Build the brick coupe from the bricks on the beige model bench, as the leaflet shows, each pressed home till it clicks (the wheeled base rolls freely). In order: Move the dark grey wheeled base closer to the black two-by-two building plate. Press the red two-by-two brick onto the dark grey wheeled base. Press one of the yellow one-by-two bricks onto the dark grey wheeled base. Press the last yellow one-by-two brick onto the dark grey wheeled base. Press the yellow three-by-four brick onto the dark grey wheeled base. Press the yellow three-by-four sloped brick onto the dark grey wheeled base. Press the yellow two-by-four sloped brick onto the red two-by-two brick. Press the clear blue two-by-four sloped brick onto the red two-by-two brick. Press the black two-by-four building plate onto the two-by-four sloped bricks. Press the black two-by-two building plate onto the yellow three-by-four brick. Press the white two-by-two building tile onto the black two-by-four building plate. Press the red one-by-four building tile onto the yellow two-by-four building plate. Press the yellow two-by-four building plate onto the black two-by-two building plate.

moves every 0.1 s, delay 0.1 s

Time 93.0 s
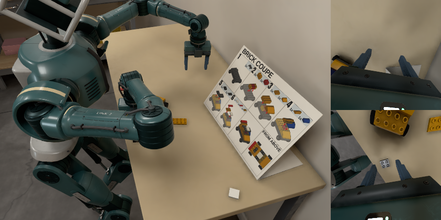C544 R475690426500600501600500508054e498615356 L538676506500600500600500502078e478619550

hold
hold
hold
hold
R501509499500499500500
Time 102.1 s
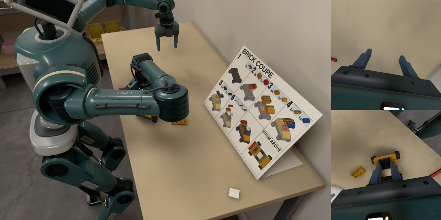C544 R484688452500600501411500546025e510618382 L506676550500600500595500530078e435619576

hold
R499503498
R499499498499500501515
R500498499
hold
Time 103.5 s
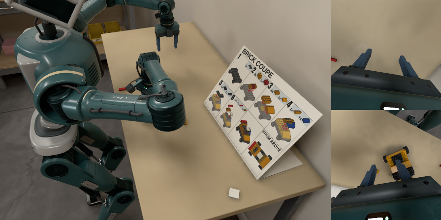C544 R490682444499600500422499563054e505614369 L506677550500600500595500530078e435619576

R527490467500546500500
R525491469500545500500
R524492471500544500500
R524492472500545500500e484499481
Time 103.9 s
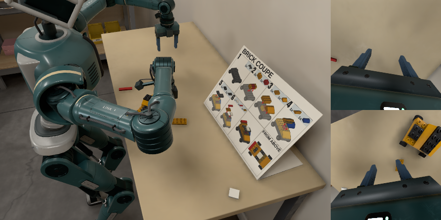C544 R504676428499600501486499599054e497615353 L506677550500600500595500530078e435619576

R523494473500545500500e485498484
R522495474500546500500
R521497474499545500500
R521499474499545500500
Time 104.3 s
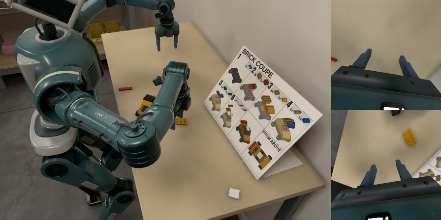C544 R514673416500600501553499585054e490615344 L506677550500600500595500530078e435619576

R521501474500546500500
R521502474500545500500e491503491
R521504475500545500500e492502492
R521505475500545500500e494501495
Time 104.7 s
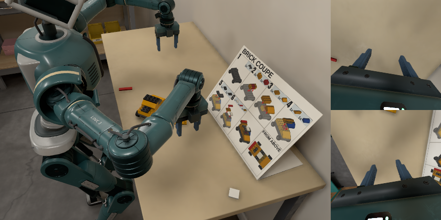C544 R524673405500600500595500532054e486617340 L506676550500600500595500530078e435619576

R521507475500545500500
R521508475500545499500
R521511474499545500500
R521512474500544500500
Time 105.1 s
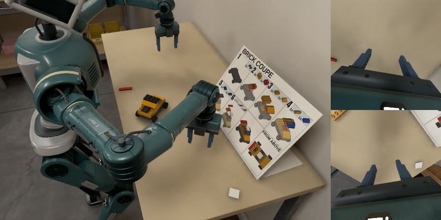C544 R533676394500600501593500463054e483618337 L506677550500600500595500530078e435619576

R522513474500545500500
R523513472500545500500e503501502
R524514470500545500500e504500503
R526514469500544499500
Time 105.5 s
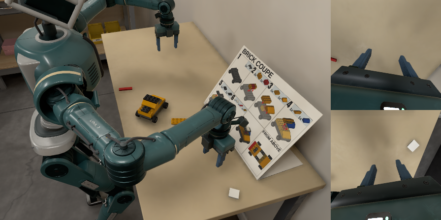C544 R542681384499600500556501417054e484620337 L506676550500600500595500530078e435619576

R528516467499543499500
R528515467499538500500
R522512473500528500500
R515508483500517499500
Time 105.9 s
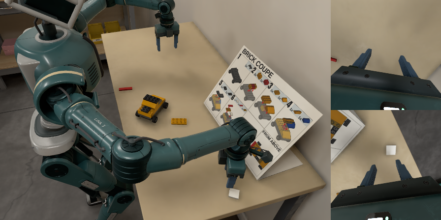C544 R556689368499600500486500401054e487622340 L506677550500600500595500530078e435619576

R508504491500508499500
hold
hold
hold
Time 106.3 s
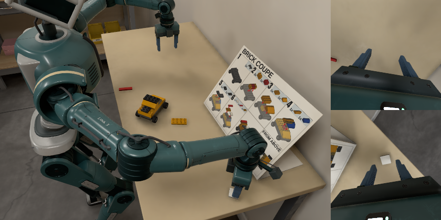C544 R560691363500600500470500405054e489623342 L506677550500600500595500530078e435619576

hold
R500509501
R499517501
R499522501
R499522501
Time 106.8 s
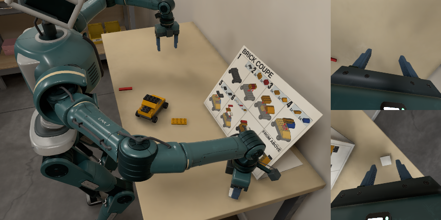C544 R560695363500600500471500404054e489624342 L506677550500600500595500530078e435619576

R500517500
R500511500
R500505501
hold
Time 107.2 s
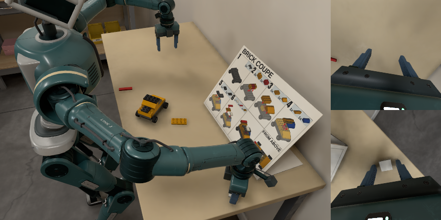C544 R559702364500600500471500404054e490626343 L506677550500600500595500530078e435619576

hold
R499500500501500500467
R499499500
hold
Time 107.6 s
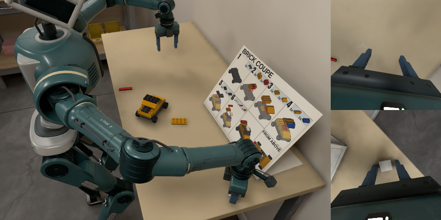C544 R559702364500600501471501404045e490626343 L506677550500600500595500530078e435619576

R501499500
hold
hold
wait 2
R496493505
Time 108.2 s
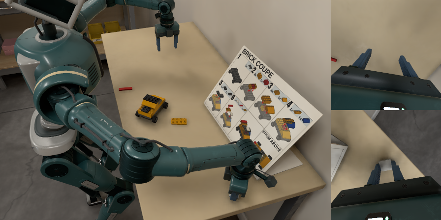C544 R559702364500600501471501404031e490626343 L506677550500600500595500530078e435619576

R491487512500497500500
R483485525500487500500e493490494
R475486538499478500500
R469487545499470500500
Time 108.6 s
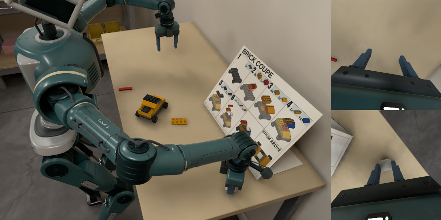C544 R555698369500600501479501402031e488624341 L506676550500600500595500530078e435619576

R468488547500464501500
R468488548500459501500
R467489547500455501500
R469490546500454501500e507493507
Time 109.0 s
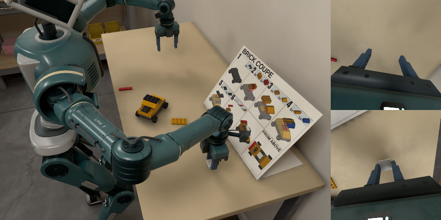C544 R541692389500600500531500405031e486622340 L506677550500600500595500530078e435619576

R471490544500455501500e511490512
R471491543500455500500
R471491542500455500500
R471490542500455501500
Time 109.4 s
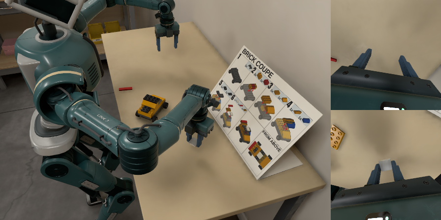C544 R527688408500600500585500447031e491619344 L506677550500600500595500530078e435619576

R472490542500456501500
R471490544500454500500e519490529
R470490544500455500500e519488532
R469489546500456500500e519488537
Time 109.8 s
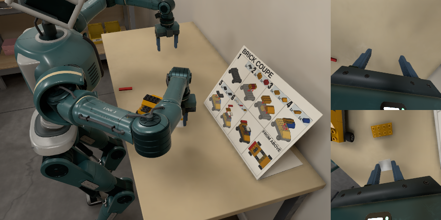C544 R514683427500600499599500513031e498615355 L506676550500600500595500530078e435619576

R468490547500458501500
R467490548500460501500
R468491547500465500500
R472494541500473500500
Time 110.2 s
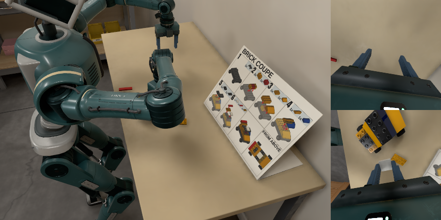C544 R500679447500600499570501571031e506611373 L506677550500600500595500530078e435619576

R478497532501482500500
R487503520501491501500
R494506510
R498505503
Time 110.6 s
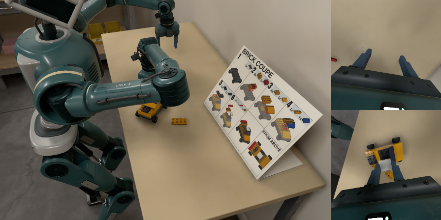C544 R489677461500600499546500589031e509610390 L506676550500600500595500530078e435619576

hold
hold
hold
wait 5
R499504500501499500500
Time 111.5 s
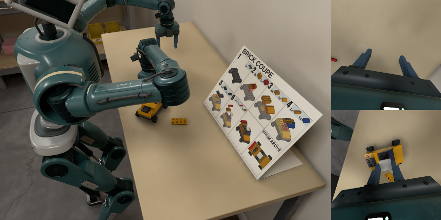C544 R489679462500600500546500589031e509611390 L506677550500600500595500530078e435619576

R498507499501498500500
R499506498
R501505498
R502505499
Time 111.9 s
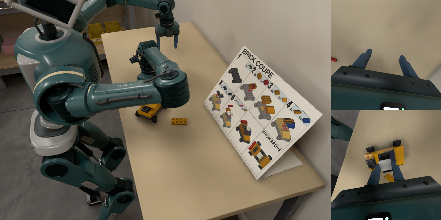C544 R488681461500600501545500589031e510612390 L506677550500600500595500530078e435619576

R502504499
R501503499e500498499
R501503499
R501505499
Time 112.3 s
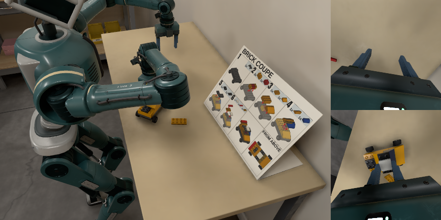C544 R489682461499600501545500589031e510612389 L506676550500600500595500530078e435619576

R501508500
R501510499
R501509499
R501510499
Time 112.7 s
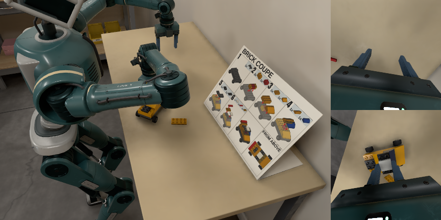C544 R489683461500600501545499589031e510613390 L506676550500600500595500530078e435619576

hold
hold
R500509498
R500508498
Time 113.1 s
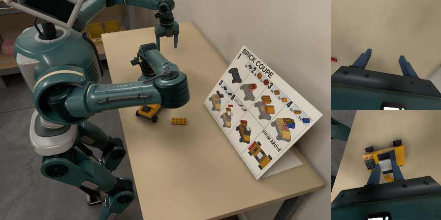C544 R489683461500600501545499589031e510613390 L506676550500600500595500530078e435619576

R500504498
R500500499500500500515
R501499499
hold
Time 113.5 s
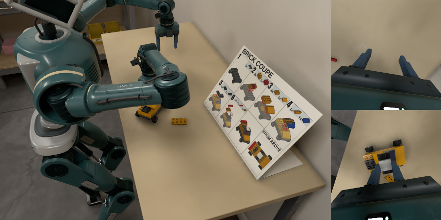C544 R489683461500600501545499589032e510613389 L506677550500600500595500530078e435619576

hold
hold
hold
R497491503
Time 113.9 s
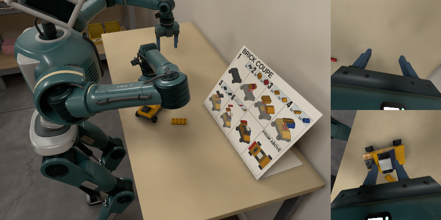C544 R489683461500600501545499589046e510613389 L506676550500600500595500530078e435619576

R493484508500502500540
R483487521500510500500
R472496535500519500500
R465503543500528500500e495492557
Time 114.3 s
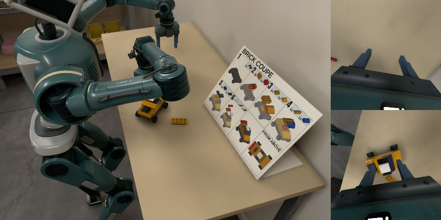C544 R484678467500600501554499584064e509610394 L506676550500600500595500530078e435619576

R463508544500535500500e490493559
R463510544500538500500
R463511544500537500500
R465513543501533500500
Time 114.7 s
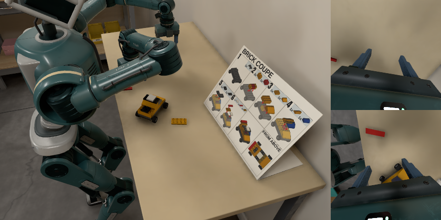C544 R467681486501600499589500546086e505608420 L506676550500600500595500530078e435619576

R468514539501527500500
R478514527501516500500
R488513515501507500500
R496509506
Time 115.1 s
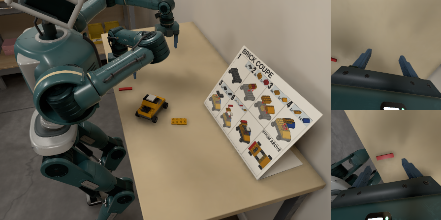C544 R456686499501600499599499516086e496610440 L506676550500600500595500530078e435619576

hold
hold
hold
hold
R501510499500500501500
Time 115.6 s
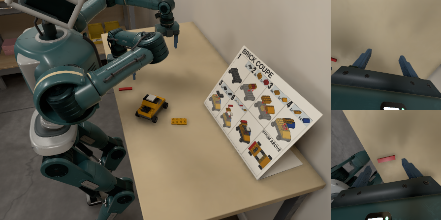C544 R455689501501600500599499514086e495611441 L506676550500600500595500530078e435619576

R501520498
R502527498500500501500
R502528497
R501521498
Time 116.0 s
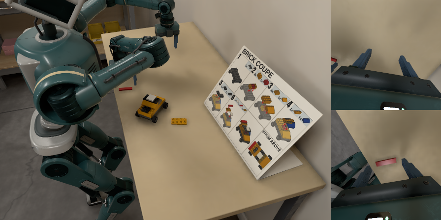C544 R455698500499600500599501514086e496616442 L506677550500600500595500530078e435619576

R500512499
R500506499
hold
R500502500500500501500
hold
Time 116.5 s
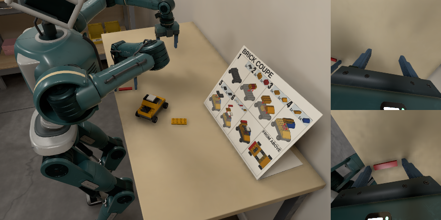C544 R455702500499600500599501514086e496619442 L506676550500600500595500530078e435619576

hold
R500500499500500500468
R500499499
R500498500
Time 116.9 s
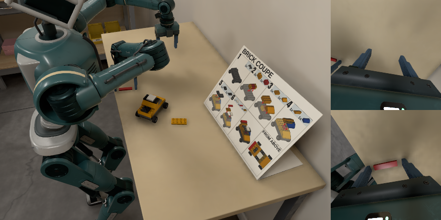C544 R455702500499600500599501514083e496619442 L506677550500600500595500530078e435619576

hold
hold
hold
hold
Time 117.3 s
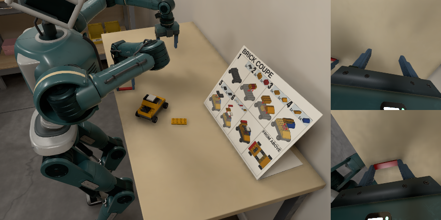C544 R455702500499600500599501514063e496619442 L506676550500600500595500530078e435619576

hold
R503491499
R508481497
R522476491500501500500
R537475486500502500500
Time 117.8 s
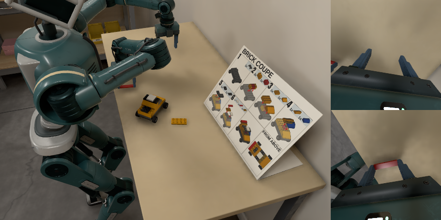C544 R457698499499600500599501514063e497616440 L506676550500600500595500530078e435619576

R548477483500502500500
R553480481500503500500
R554483480500503500500
R553483480499503500500
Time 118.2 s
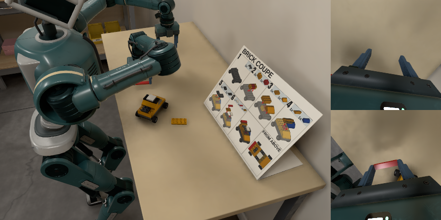C544 R479687491499600501600501510063e504611425 L506677550500600500595500530078e435619576

R553483479499503500500
R553485477500504499500e505493469
R550490471500504499500
R544497463500504500500
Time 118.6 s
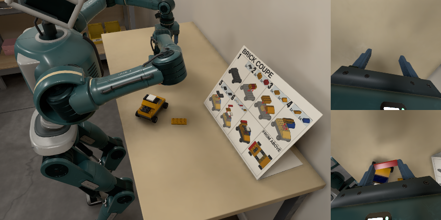C544 R503680482499600501600501505063e508609410 L506676550500600500595500530078e435619576

R534506455500504500500
R522515450499503499500
R512521447499503499500
R505525448
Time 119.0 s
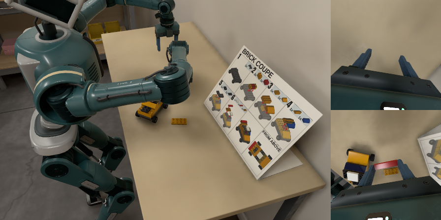C544 R516684462500600500600500499063e509611392 L506677550500600500595500530078e435619576

R502524457500502500500e493507462
R501521467
R500517480
R500513491
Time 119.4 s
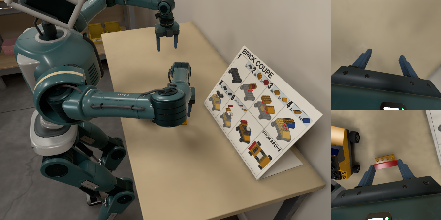C544 R517694445500600501600500497063e507615374 L506677550500600500595500530078e435619576

R500507497
R500502500
hold
hold
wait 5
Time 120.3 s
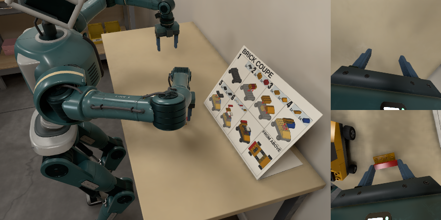C544 R517696444500600500600500497063e507616373 L506677550500600500595500530078e435619576

R500503501
R499506501499500500500
R499506500
R499505498
R499505497
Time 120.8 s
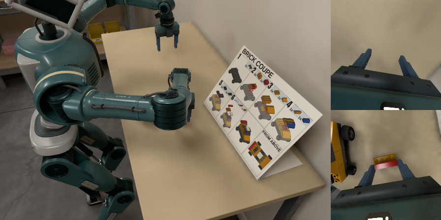C544 R517698444500600500600500497063e507617374 L506677550500600500595500530078e435619576

R499504498
R500503499
R500503500
R500505500
R500507500
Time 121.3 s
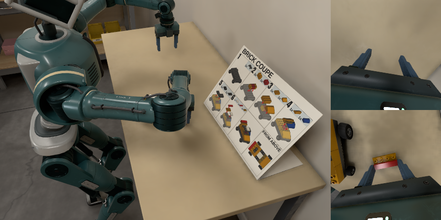C544 R517700443500600500600500497063e507618373 L506676550500600500595500530078e435619576

R500509500
R500510500
hold
R500509500
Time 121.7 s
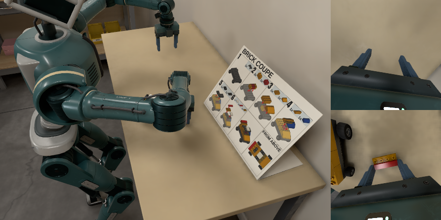C544 R517700443500600500600500497063e507619374 L506676550500600500595500530078e435619576

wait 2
R500504500
R500500500500500500520
R500499500
hold
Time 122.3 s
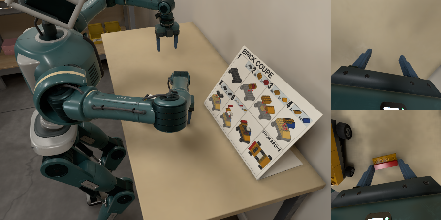C544 R517700443500600500600500497073e507619373 L506677550500600500595500530078e435619576

hold
hold
hold
R500503505
R501505509
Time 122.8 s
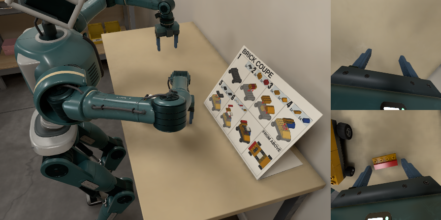C544 R517700443500600500600500497083e507618373 L506676550500600500595500530078e435619576

R501505510501500501500
R501504507
hold
R500501501
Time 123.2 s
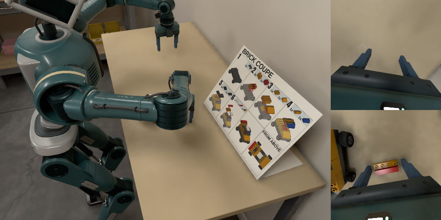C544 R517702447499600501600501497083e508620377 L506676550500600500595500530078e435619576

hold
hold
R500502501
R500503501
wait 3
R500501500500500500471
R500499500
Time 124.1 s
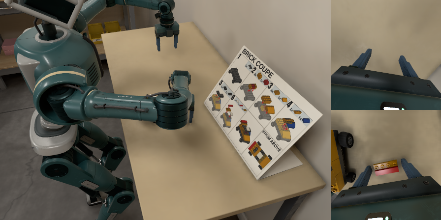C544 R517702447499600500600501497083e509620377 L506676550500600500595500530078e435619576

hold
R500499500
hold
hold
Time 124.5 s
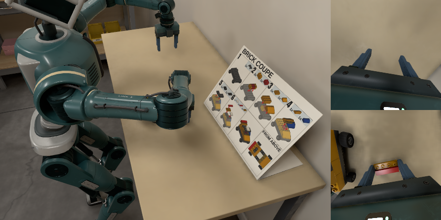C544 R517702447499600500600501497063e509620377 L506677550500600500595500530078e435619576

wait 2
R499489500
R497477500500501500500
R491464501500506500500e495478494
R483454501500511500500
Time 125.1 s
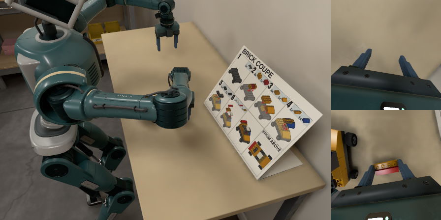C544 R517699447499600501600501496063e508618376 L506677550500600500595500530078e435619576

R473452502500514500500
R463459502500517500500
R452478503500519500500
R446498504500518501500e499487510
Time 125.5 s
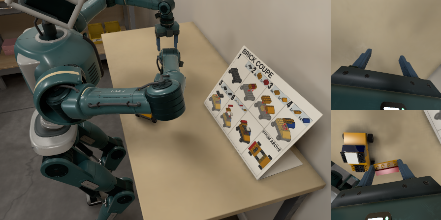C544 R505678447500600501597500476063e505606373 L506677550500600500595500530078e435619576

R452510503499513501500
R463515502500509501500
R477516502500505501500
R490513501
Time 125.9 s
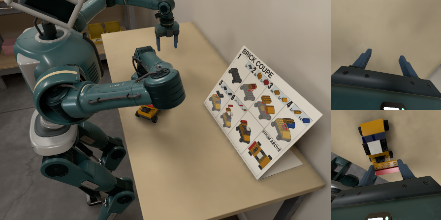C544 R485680448500600500590500456063e505603379 L506677550500600500595500530078e435619576

hold
R499502500
hold
hold
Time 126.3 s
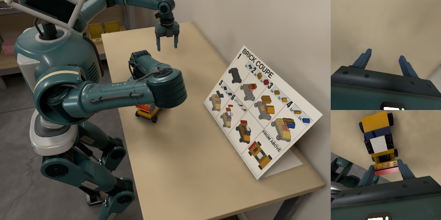C544 R482683448499600500589500454063e506604381 L506677550500600500595500530078e435619576

hold
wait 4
R501504501
R501508501
R500507500499500501500
